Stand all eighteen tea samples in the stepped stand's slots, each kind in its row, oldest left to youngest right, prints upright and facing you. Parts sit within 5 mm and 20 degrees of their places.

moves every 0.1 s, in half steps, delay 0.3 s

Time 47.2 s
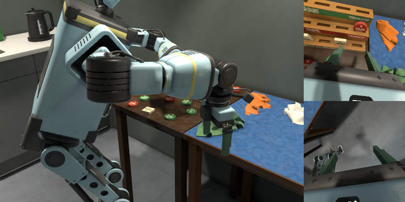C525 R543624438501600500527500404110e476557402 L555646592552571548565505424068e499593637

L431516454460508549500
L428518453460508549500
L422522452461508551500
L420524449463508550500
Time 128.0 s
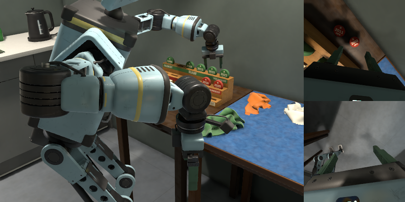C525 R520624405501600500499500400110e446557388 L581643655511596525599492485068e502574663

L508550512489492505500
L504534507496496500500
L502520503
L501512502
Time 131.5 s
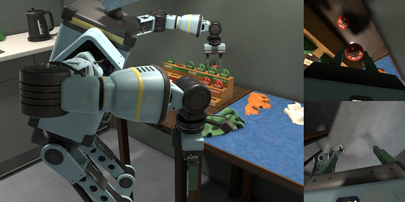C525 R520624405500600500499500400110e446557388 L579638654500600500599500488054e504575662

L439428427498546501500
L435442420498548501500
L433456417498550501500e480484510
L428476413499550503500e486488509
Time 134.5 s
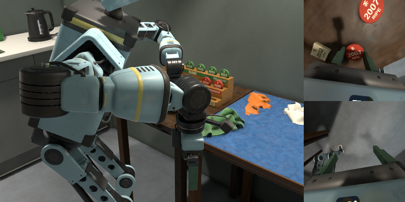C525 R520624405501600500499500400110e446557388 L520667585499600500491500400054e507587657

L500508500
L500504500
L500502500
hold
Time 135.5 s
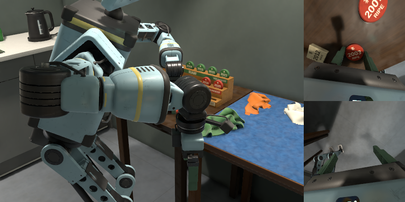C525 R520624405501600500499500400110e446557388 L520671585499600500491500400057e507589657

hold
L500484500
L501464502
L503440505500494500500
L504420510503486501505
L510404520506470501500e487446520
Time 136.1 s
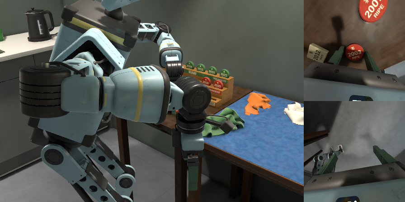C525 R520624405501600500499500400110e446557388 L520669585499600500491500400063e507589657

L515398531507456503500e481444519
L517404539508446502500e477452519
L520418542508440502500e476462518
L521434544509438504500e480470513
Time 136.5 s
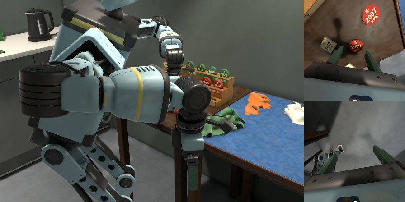C525 R520624405501600500499500400110e446557388 L521653587499600501502501400068e505580660

L522442545509436504500e480474513
L521450544510436501500
L521456544510438501500
L522462545510438501500
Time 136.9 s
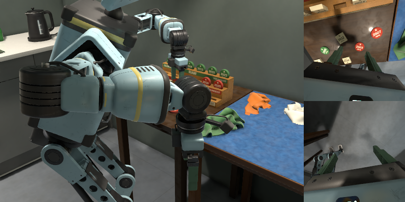C525 R520624405501600500499500400110e446557388 L525635596496600507544508410068e500571665

L522466545507436500500
L521470544507436500500
L522474545509438499500e487486506
L522478545509438499500
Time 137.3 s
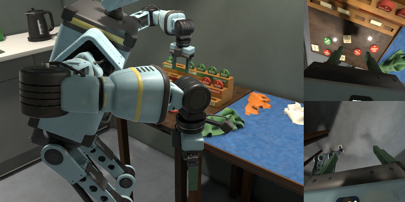C525 R520624405501600500499500400110e446557388 L530625606491599511580513441068e496568667

L522480545507436500500
L522486545508436502500
L522488545507438500500
L521490544507438500500
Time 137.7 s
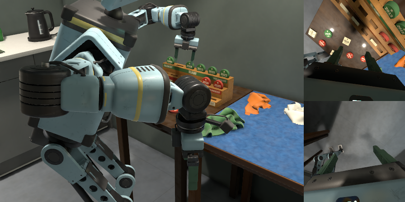C525 R520624405501600500499500400110e446557388 L535619616487598511598515485068e492566669

L521492544507438500500
L522496545508436502500e495498503
L522500545507436500500e497496502
L523502544507438500500e497498502
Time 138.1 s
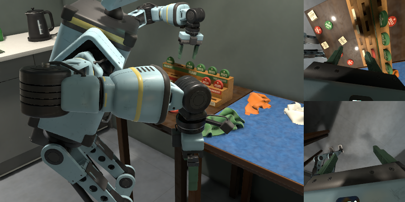C525 R520624405501600500499500400110e446557388 L540616625481598509593515533068e490566670

L523506544507438500500e498500501
L523508544506436501500
L523510544507436503500
L523516544507438503500
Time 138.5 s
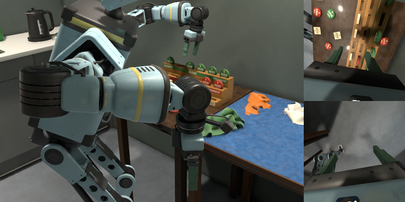C525 R520624405501600500499500400110e446557388 L545616635478597504567513573068e489566670

L523518544506438501500
L523522544504436502500
L523526544505436504500
L525532543505438504500e511504495
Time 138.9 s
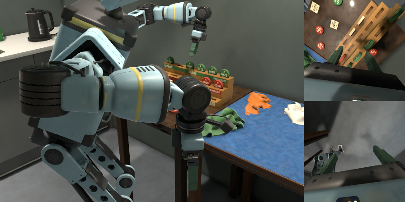C525 R520624405501600500499500400110e446557388 L550618644476597497526509596068e490567670

L525534543502438503500e513502494
L525540543502438503500
L525546543503438505500
L523558544502438506500
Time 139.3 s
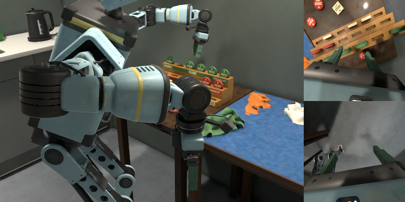C525 R520624405501600500499500400110e446557388 L555624654476596489478506597068e491569669

L524564542500438504500
L523580540500440504500
L524590537500446504500
L517590530500460504500
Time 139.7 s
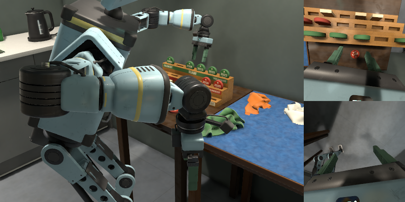C525 R520624405501600500499500400110e446557388 L561634663480596480436503577068e495572667

L512580519499474503500
L506560510500486500500
L503540505
L501524502500498500500
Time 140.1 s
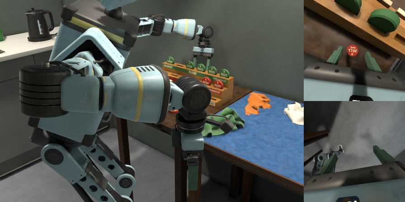C525 R520624405501600500499500400110e446557388 L565652671485595473411499546068e502581663

L500514500
hold
hold
L500500500
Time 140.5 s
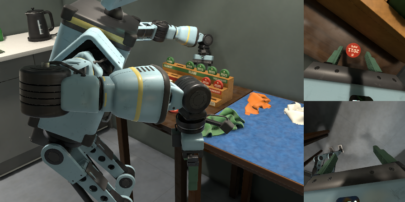C525 R520624405501600500499500400110e446557388 L566662672486595471408499540068e505587659

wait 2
L501514502502498499500
L502528503502496499500
L499532503
L500526500
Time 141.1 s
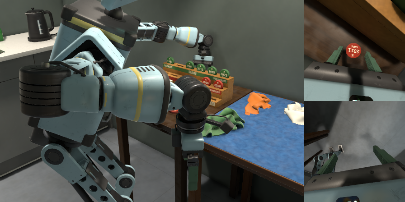C525 R520624405501600500499500400110e446557388 L566663672486595471408499540068e506588658

L500520500
L501512502
L500506500
hold
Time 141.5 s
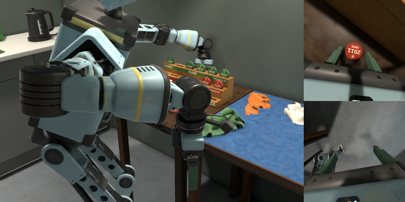C525 R520624405501600500499500400110e446557388 L566669673487595472408499538068e507591656

hold
hold
L501500502500500500475
hold
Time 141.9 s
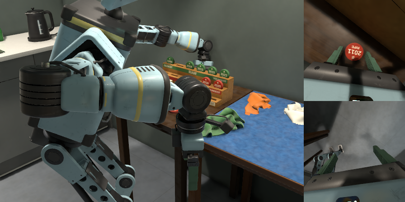C525 R520624405501600500499500400110e446557388 L566670673487595472408499538068e508593655

hold
hold
hold
hold
L499486498e492480514
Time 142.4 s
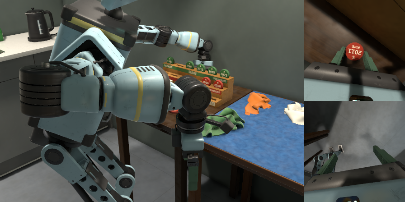C525 R520624405501600500499500400110e446557388 L566670673487595472408499538053e508593655

L499466498502500499500
L498442497505500497500
L497426492510502494500
L495424489517504489500
L493428485521506484500
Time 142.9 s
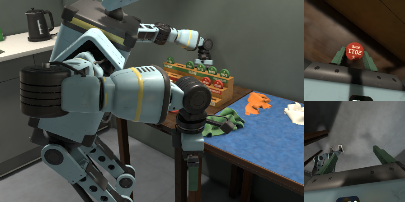C525 R520624405500600500499500400110e446557388 L566667672488595472408499538053e506589658

L494430483524506482500
L493430478532508480500
L491430475537510476500
L488432470542510473500
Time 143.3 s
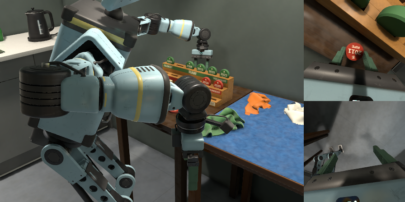C525 R520624405501600500499500400110e446557388 L565651671495599484409502541053e494577668

L486434464546512471500
L485438457547512470500
L483444454547512470500e477494508
L479454449549512469500e490492504
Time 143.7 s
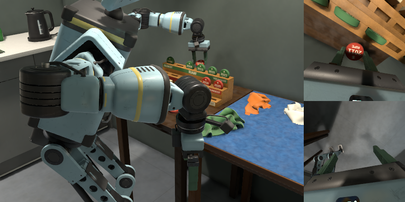C525 R520624405501600500499500400110e446557388 L563636666513599511412506548053e480572674

L477466441549512469500
L475486435549512469500
L474506433549510469500
L478534438547510470500
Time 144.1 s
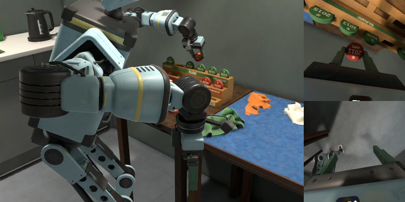C525 R520624405501600500499500400110e446557388 L559624656538583542419508558053e475571676

L483560444544510472500
L489574457534508479500e588542456
L497572476524506485500e562546463
L502558492514504491500e527548478
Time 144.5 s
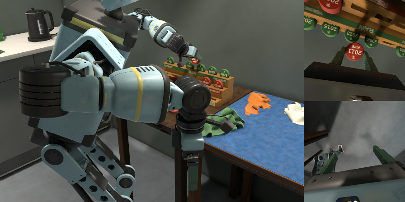C525 R520624405501600500499500400110e446557388 L554625642558553562426504567053e485574673

L502544499e508536490
L502526503502502499500
L501516502
L501506502500500500500
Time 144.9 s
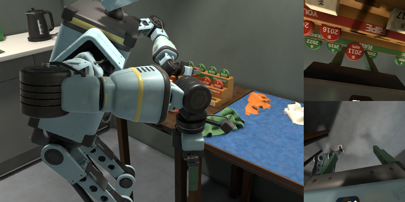C525 R520624405501600500499500400110e446557388 L552640636567533567429500571053e498584665

hold
L500500500
hold
hold
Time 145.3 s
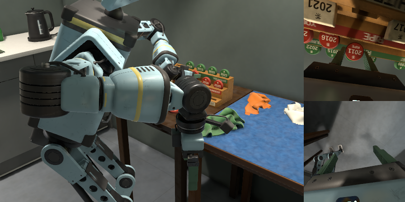C525 R520624405501600500499500400110e446557388 L553644636567532567430500571053e499586664

L502504499
L503508501498500501500
L501510502
L498510501
L500512500
L500514500
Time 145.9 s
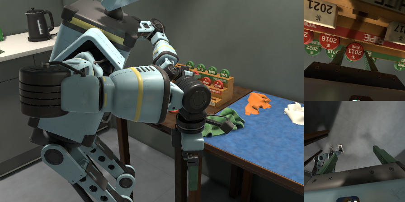C525 R520624405501600500499500400110e446557388 L553644636567532567430500571053e499587664

L500514500
L500512500
L500508500
hold
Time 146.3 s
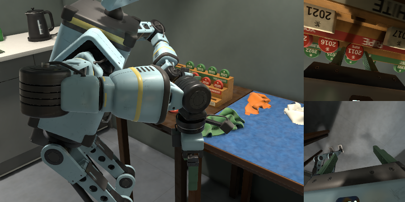C525 R520624405501600500499500400110e446557388 L553647636567533567430500571053e499588664

hold
hold
L500500500500500500510
L500500500500500500509
hold
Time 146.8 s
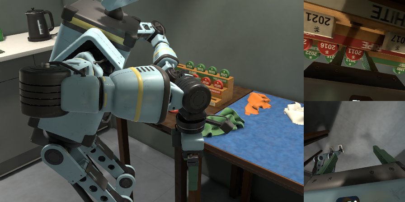C525 R520624405501600500499500400110e446557388 L553649636567533567430500571053e500589663

hold
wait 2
L493490493
L487478487
L491460486496500505500
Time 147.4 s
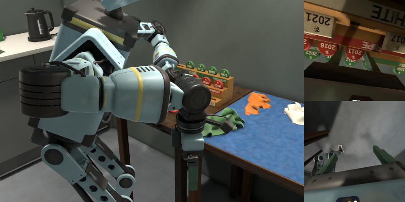C525 R520624405501600500499500400110e446557388 L553649636567533567430500571062e500589663

L500448493489500512500e483462518
L517446508478498521500e464448530
L534452523469500529500e445444537
L543454530465500534500
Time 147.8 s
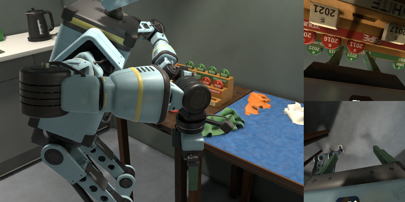C525 R520624405501600500499500400110e446557388 L551643634566536566430500571062e499588664

L542452528465500534500
L534450521473500524500
L526452514483500513500
L511466502495500503500
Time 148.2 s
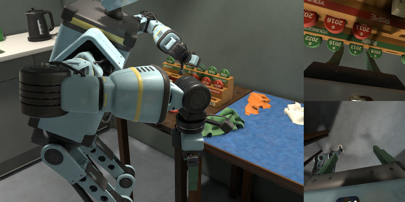C525 R520624405501600500499500400110e446557388 L558632639555563555429499571062e490576671

L498482489506500494500
L491490482516500488500
L490488480523500481500
L492484479529500472500e533504484
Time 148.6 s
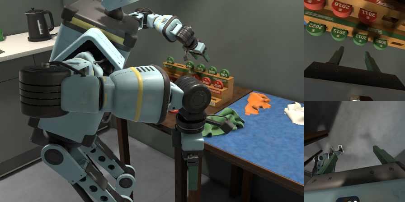C525 R520624405501600500499500400110e446557388 L563623641549572549429501571062e486572672

L492480479532500468500e538504481
L492478479528500470500
L493480481523500476500
L496480486516500485500
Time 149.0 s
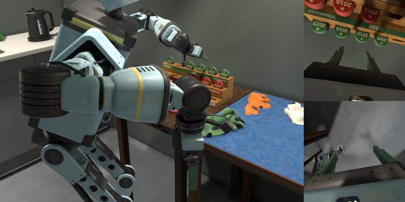C525 R520624405501600500499500400110e446557388 L561620636560553560430500571062e490573670

L497482492509498492500
L498490497505498497500
hold
hold
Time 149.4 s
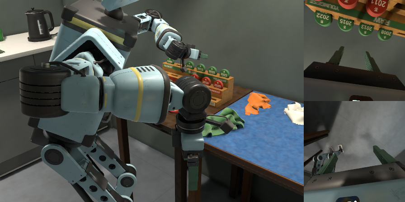C525 R520624405501600500499500400110e446557388 L559616633567534566430500571062e497574666

L500500500
B499500501
B492499510
B480497527
B467494545
B457492557
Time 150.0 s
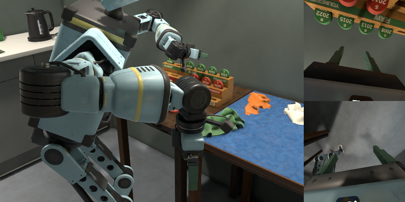C525 R520624405501600500500500400110e446557388 L559615633567532567429500571062e498574666

B453492561
B455492559
B463493549
B475496534
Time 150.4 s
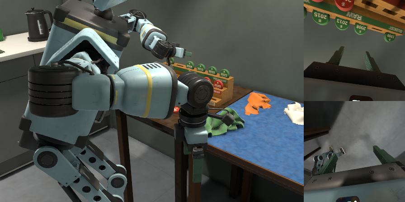C525 R522624414500600500511500401110e451557388 L534615644558532575421500562062e469574670

B489498516
hold
hold
hold
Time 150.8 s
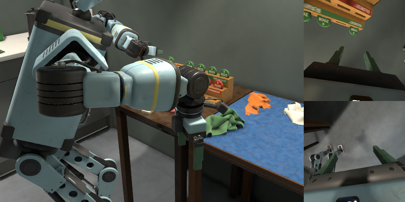C525 R522623424501600500526500403110e456557389 L499614654547532582413500550062e432574670

hold
hold
hold
hold
